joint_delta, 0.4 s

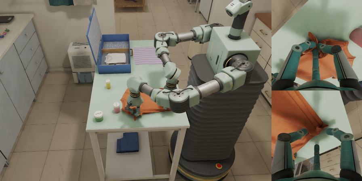R joints 88 -6 -100 97 -122 96 138, 371 126 895, 0 0 -100, -44 90 0, 59, tips 0 -38 147, 33 19 147, -33 19 147. L joints 81 27 -92 76 -127 98 17, 582 168 866, 0 0 -100, 100 -5 0, 2, tips 0 8 145, 11 -4 145, -3 -7 142. Torso joints 376. Base. Camera 599 1085 1855, -2 -75 -66, -100 3 -1

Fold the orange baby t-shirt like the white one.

R500499500498500500499500t500500500i500500500m500500501 L501507501501504498491528t500473480i466518470m524519475 B500500500
